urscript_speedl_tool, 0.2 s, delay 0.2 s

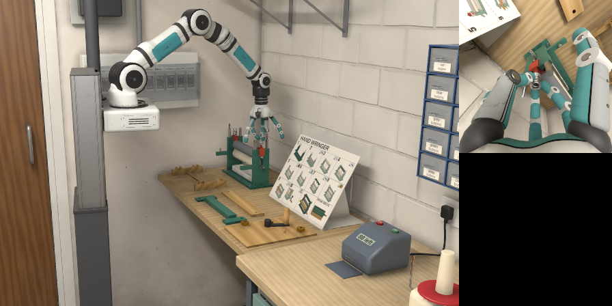R 146 523 2349, 2 100 -1, -41 1 91, 15, tips 0 -14 147, 89 -29 145, 9 13 146, -10 13 147, -89 -29 145. Base. Camera 1598, 0 25 97, 100 -1 0

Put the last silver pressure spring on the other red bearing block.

speedl(in_tool([-0.001, 0.000, 0.027, 0.00, 0.00, 0.00]), a=5)
rq_move(255)
set_thumb([0.000, 0.000, 0.000])
set_index([0.000, 0.000, 0.000])
set_middle([0.000, 0.000, 0.000])
set_ring([0.000, 0.000, 0.000])
set_little([0.000, 0.000, 0.000])
set_base([0.000, 0.000, 0.00])
